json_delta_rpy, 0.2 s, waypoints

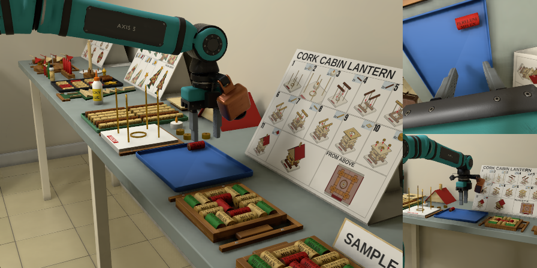R 628 -99 71, 0 -1 -100, 100 -6 0, 50. Camera 49 -1037 431, 49 81 -31, 86 -52 0

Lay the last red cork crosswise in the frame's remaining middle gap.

{"arm": {"position": {"x": 15.9, "y": 66.4, "z": -10.4}, "rotation": {"roll": 0.5, "pitch": -0.2, "yaw": 0.0}}}
